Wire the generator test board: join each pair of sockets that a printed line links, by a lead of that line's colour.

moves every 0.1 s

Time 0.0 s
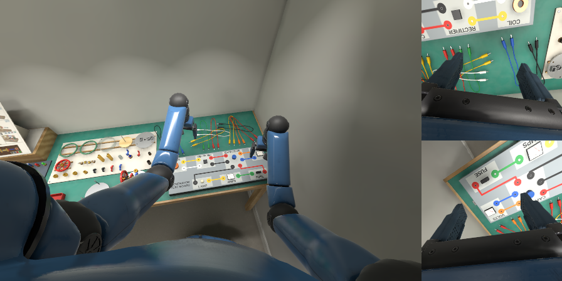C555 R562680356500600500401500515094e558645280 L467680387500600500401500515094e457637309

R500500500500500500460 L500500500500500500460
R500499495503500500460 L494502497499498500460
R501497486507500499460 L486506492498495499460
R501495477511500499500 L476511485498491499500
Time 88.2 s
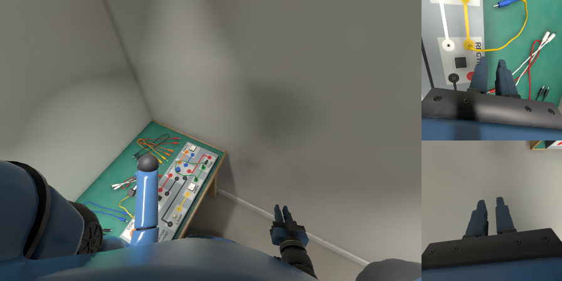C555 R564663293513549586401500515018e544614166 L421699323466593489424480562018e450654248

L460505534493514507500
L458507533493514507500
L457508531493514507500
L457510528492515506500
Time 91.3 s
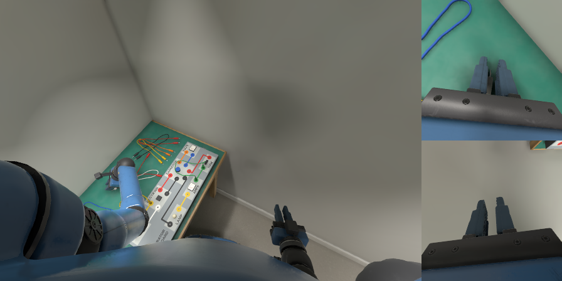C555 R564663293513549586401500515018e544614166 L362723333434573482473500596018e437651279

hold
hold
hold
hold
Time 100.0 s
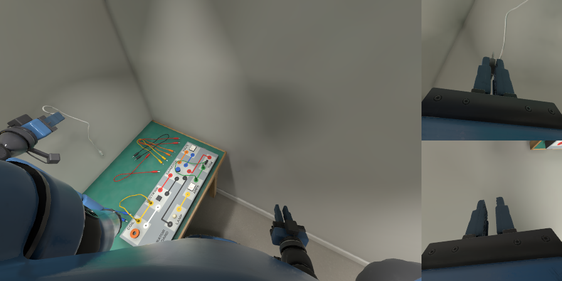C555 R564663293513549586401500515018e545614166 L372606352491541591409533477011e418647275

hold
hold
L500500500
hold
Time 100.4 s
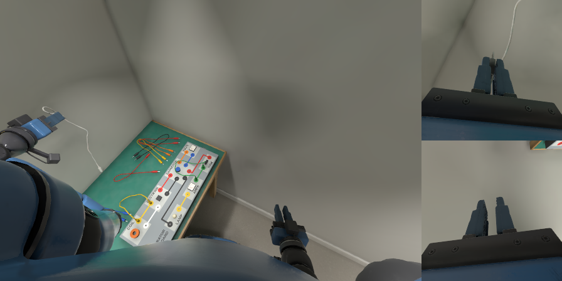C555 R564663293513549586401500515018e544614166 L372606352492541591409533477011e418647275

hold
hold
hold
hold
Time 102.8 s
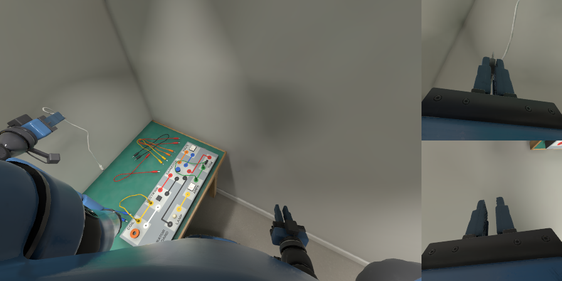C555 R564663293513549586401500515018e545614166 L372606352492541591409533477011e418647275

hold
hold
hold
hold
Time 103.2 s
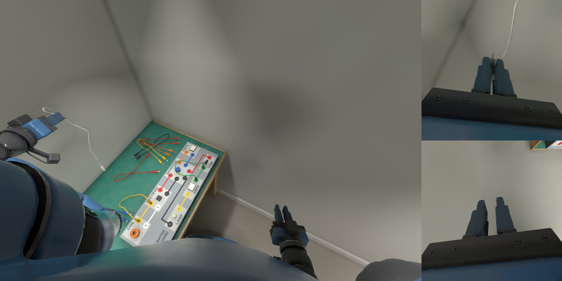C555 R564663293513549586401500515018e545614166 L372606352492541591409533477011e418647275

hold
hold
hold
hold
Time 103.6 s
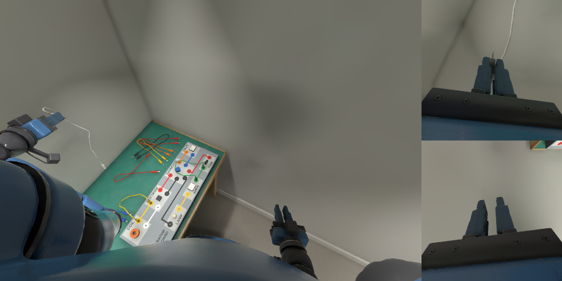C555 R564663293513549586401500515018e545614166 L372606352492541591409533477011e418647275

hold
L501507490498498501500
L503515479495496501500
L505520468493494501500
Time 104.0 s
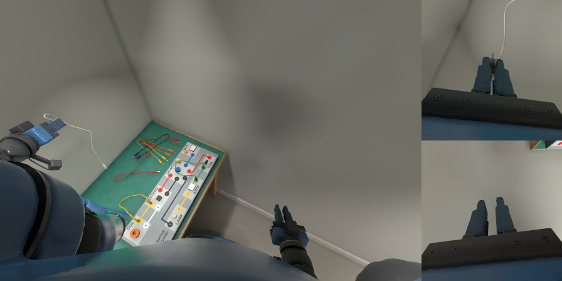C555 R564663293513549586401500515018e545614166 L373610346487545588409531471011e421648272

L506524461492493501500
L508530460491493500500
L510535464490493500500
L511542477489492501500
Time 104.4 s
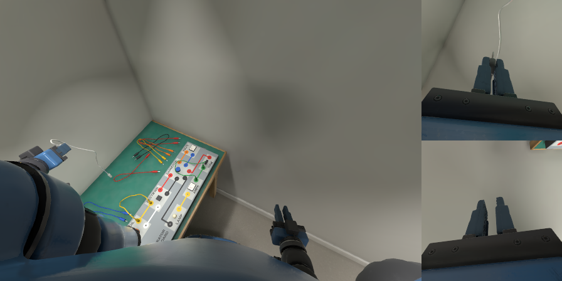C555 R564663293513549586401500515018e545614166 L376624330477556580413525458011e434653264

L512547492488491502500
L516548505489491502500
L519545513490491503500
L522541517490492503500
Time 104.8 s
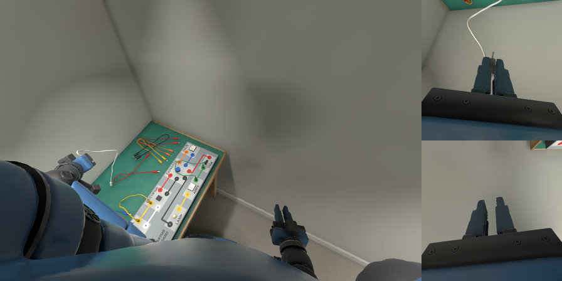C555 R564663293513549586401500515018e544614166 L384645333465567565419514443011e452654255

L524538519491492504500
L526536519492493504500
L529535516494494504500
L531535511495495504500
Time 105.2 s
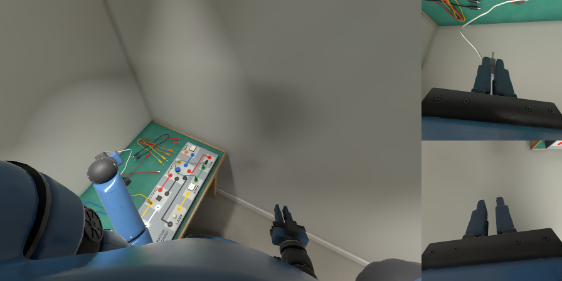C555 R564663293513549586401500515018e545614166 L396661340455572553425502434011e456653246

L533536504496496504500
L534534493497497503500
L533532483498497502500
L531529475499498502500
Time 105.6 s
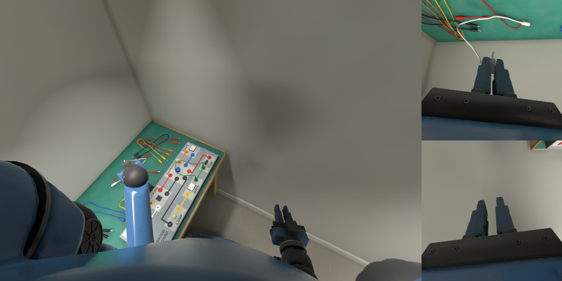C555 R564663293513549586401500515018e544614166 L409675338449572548429496430011e454651233

L530527469500499502500
L530525467500499501500
L530524467
L530525468500500499500
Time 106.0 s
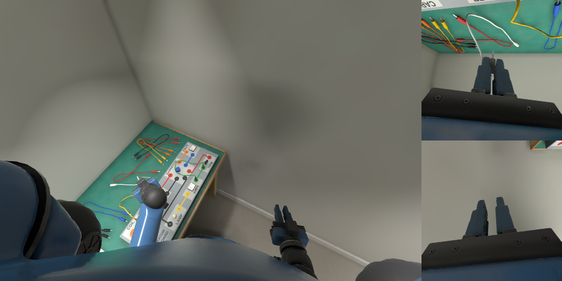C555 R564663293513549586401500515018e544614166 L424687322447570547430494429011e445645217

L529527469501500499500
L525528470502501499500
L521529472503502499500
L516525476504502499500
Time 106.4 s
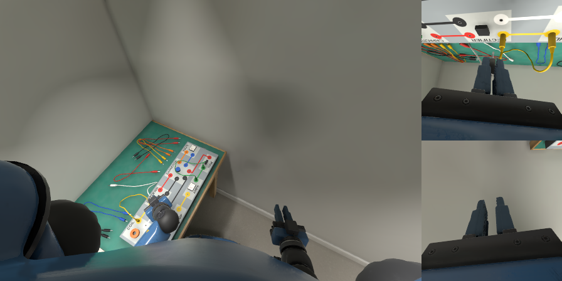C555 R564663293513549586401500515018e545614166 L434698310448569550428497430011e423639215

L512520481503502499500
L506518489502501499500
L502517497
L501510500
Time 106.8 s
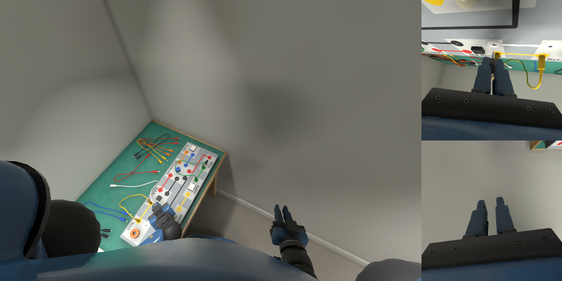C555 R564663293513549586401500515018e545614166 L437707305450567554427500432011e413638221

hold
hold
hold
L500503500
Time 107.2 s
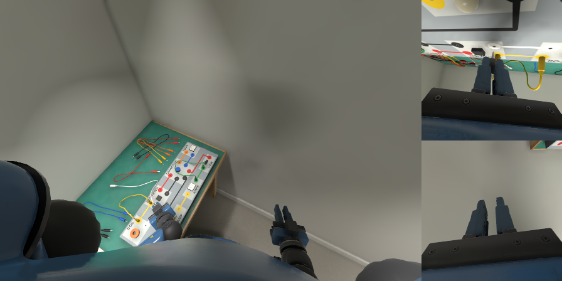C555 R564663293513549586401500515018e544614166 L437708305450568554427500432011e413639221

L501505500499500500500
L501505500
L500505499
L500505499
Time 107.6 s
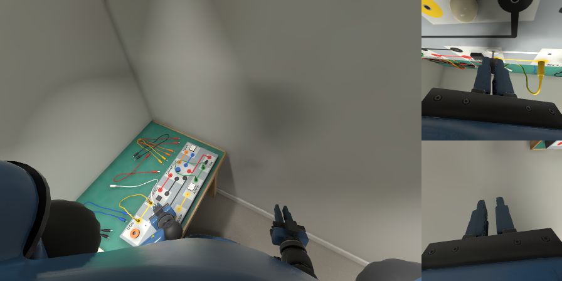C555 R564663293513549586401500515018e544614166 L437710305450568553427500432011e414639222

L500504500
hold
L500501500
hold
hold
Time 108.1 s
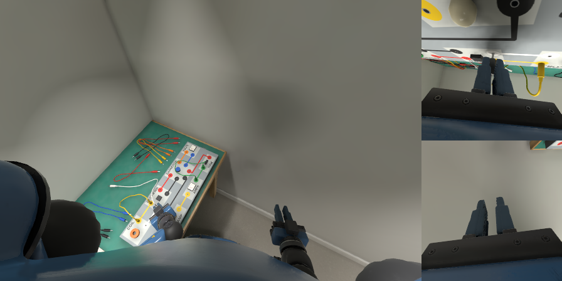C555 R564663293513549586401500515018e544614166 L437711305450568554427500432011e414639222

L500506500499500499500
L500511500
L500511500498500498500
L500511501497500497500
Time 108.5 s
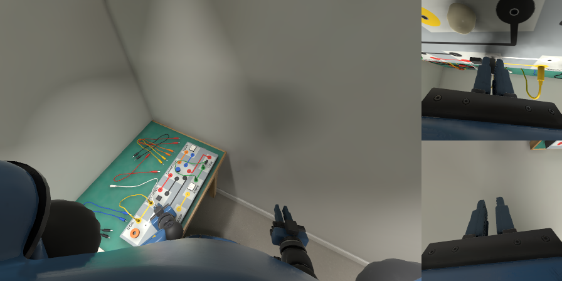C555 R564663294513549586401500515018e544614167 L437712306450568553427500431011e415640223

L500510501498500498500
L500507500500500500500
L500502500
L500498500
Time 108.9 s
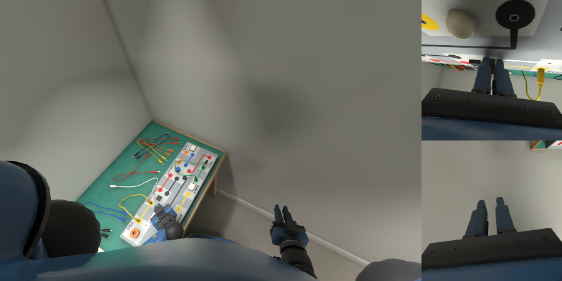C555 R564663293513549586401500515018e545614166 L437713305449568553427500431010e415640223

hold
hold
L501498499
hold
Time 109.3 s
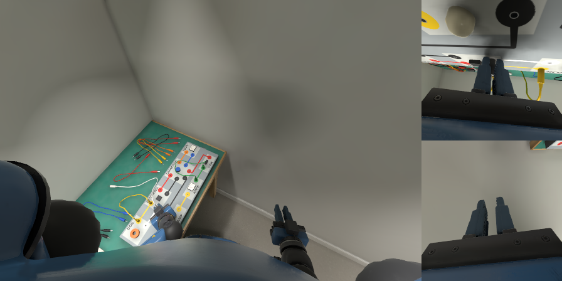C555 R564663293513549586401500515018e545614166 L437713305450569553427500431010e416640222

hold
L500500500
hold
hold
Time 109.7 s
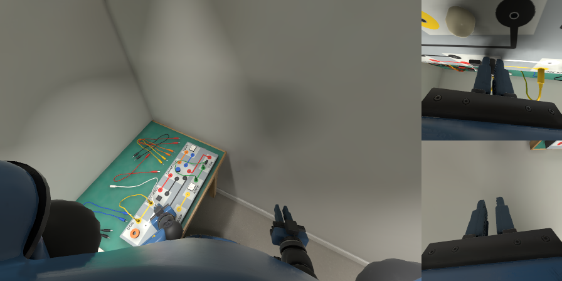C555 R564663293513549586401500515018e544614166 L437713305450569553427500431010e416640222

hold
hold
hold
hold
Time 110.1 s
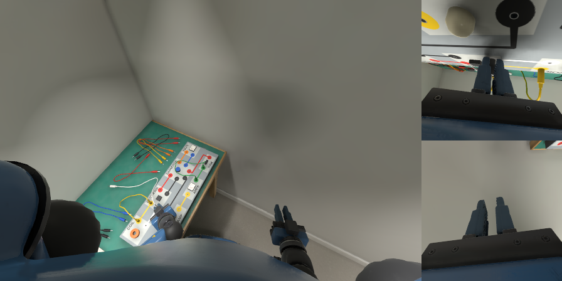C555 R564663293513549586401500515018e545614166 L437713305450569553427500431010e416640222

hold
L500500500500500500510
L500500500500500500508
hold
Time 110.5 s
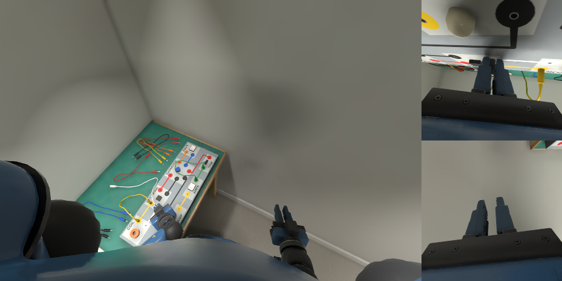C555 R564663293513549586401500515018e544614166 L437713305450569553427500431011e416640222

hold
hold
L503492497
L508480492
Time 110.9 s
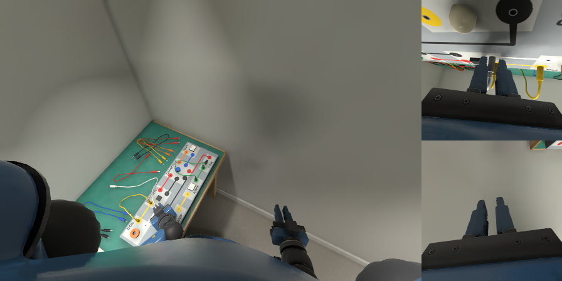C555 R564663293513549586401500515018e544614166 L438711304450569553427500431018e414640223

L508473493498502503500
L502471498493504507500
L497475503488506509500
L495482508487508510500
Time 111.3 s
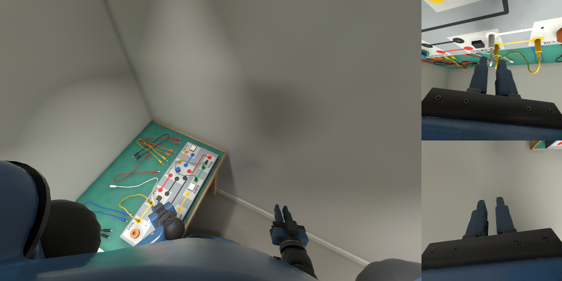C555 R564663293513549586401500515018e545614166 L439700304447570548423484438018e412639223

L494487512487509510500
L493490514487509510500
L492492516487509509500
L490495516487510509500
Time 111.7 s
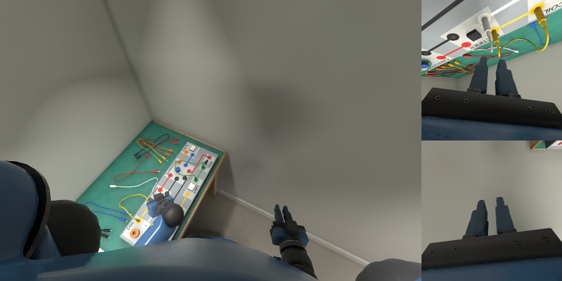C555 R564663293513549586401500515018e544614166 L435695310443571541419462454018e424642220

L488497516486511509500
L488497516486511508500
L487497516487511508500
L486499516487511508500
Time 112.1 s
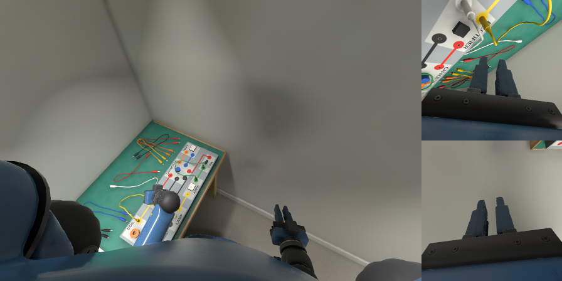C555 R564663293513549586401500515018e544614166 L429694317441572536419445478018e435645221

L485500516486511507500
L484500516486512506500
L483500517487512506500
L483501516487512506500
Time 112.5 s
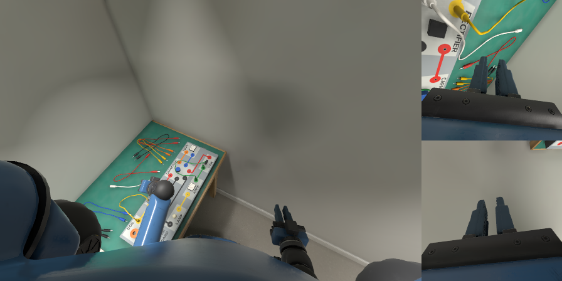C555 R564663293513549586401500515018e545614166 L422695325440574531423436504018e444649226

L483502516486512505500
L482502515486512505500
L481502515486512505500
L481502515486513505500
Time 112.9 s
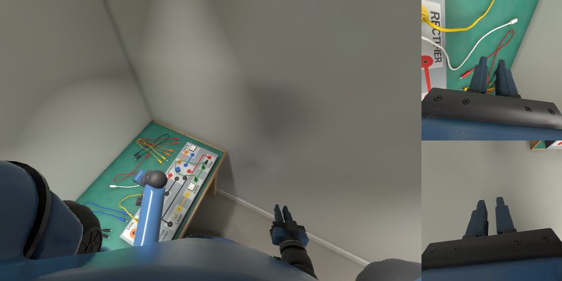C555 R564663293513549586401500515018e544614166 L414696332440576526432434532018e449651235

L481502515487513504500
L480503514487512504500
L480503513486512503500
L480503513486512503500
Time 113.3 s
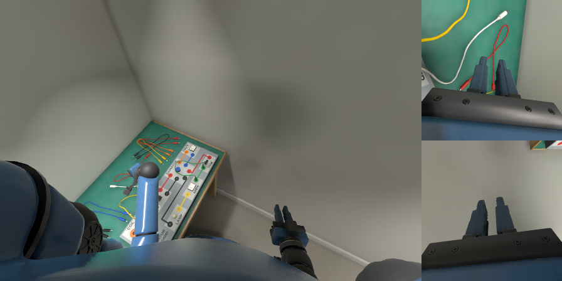C555 R564663293513549586401500515018e545614166 L405697338441578522443441557018e451653244

L479504512486512503500
L479505511486513503500
L479505510486513503500
L479506509486512503500
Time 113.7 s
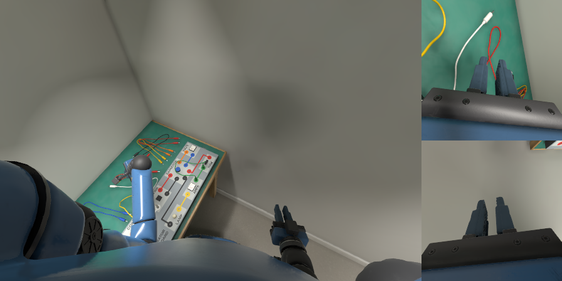C555 R564663293513549586401500515018e545614166 L395700342441579516459453578018e450654254

L479507507486512503500
L479508505486512503500
L480509502486512503500
L480511499486512503500
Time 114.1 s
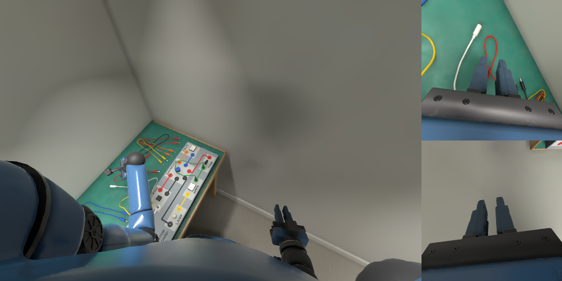C555 R564663293513549586401500515018e545614166 L386704344440579510477471593018e448654262

L479513495486512503500
L479515491486512502500
L481517488487512502500
L484518484489511502500
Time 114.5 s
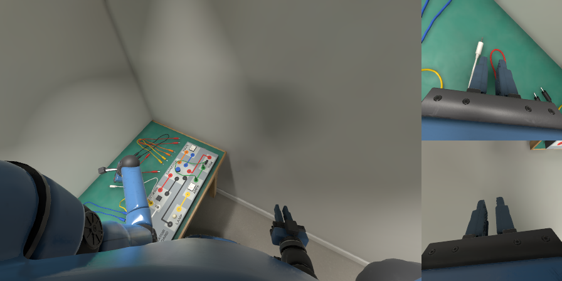C555 R564663293513549586401500515018e545614166 L377711340439579504495491599018e446654265

L488517483491509502500
L491514485492506502500
L495509490495504501500
L498504496
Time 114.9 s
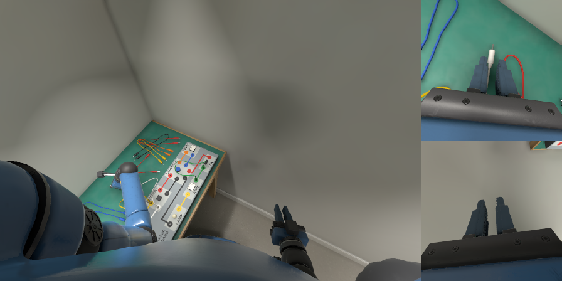C555 R564663293513549586401500515018e545614166 L374716334438578502504500600018e446654264

hold
hold
L499500500500500501500
L494505501500500504500
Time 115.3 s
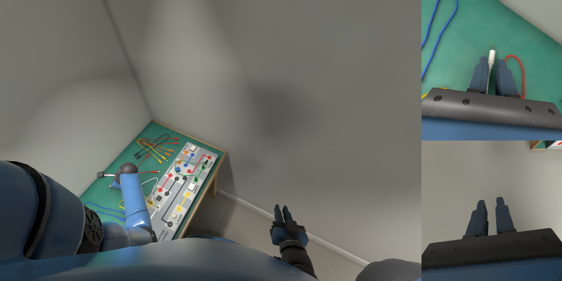C555 R564663293513549586401500515018e545614166 L373717334437578502504500600018e446654263

L489510501500500506500
L489512501500500505500
L491511501
L494508501
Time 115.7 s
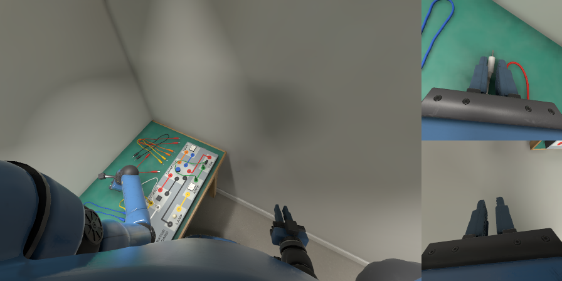C555 R564663293513549586401500515018e545614166 L369722335432574502504501600018e445654266

L496505500
hold
hold
L500500500500500501482
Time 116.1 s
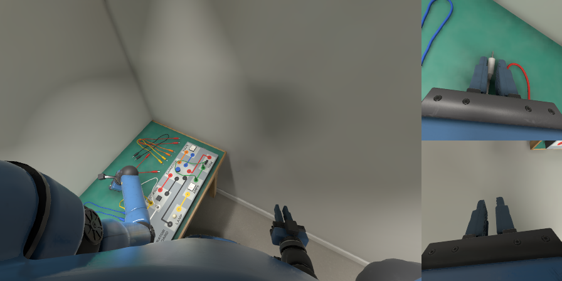C555 R564663293513549586401500515018e544614166 L368723335432573502504500600018e444653267

hold
L500500500
hold
hold
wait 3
